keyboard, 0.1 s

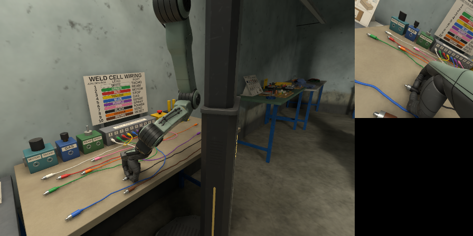R -216 461 617, -11 99 -9, -63 0 78, 3, tips 22 39 128, 24 70 130, 8 53 90, -13 48 79. Base. Camera 458, -1 30 95, 100 3 0

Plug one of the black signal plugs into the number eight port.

> x3 thumb 1 5 -3 index 1 -5 -3 middle 0 -1 -1 ring 0 0 -2
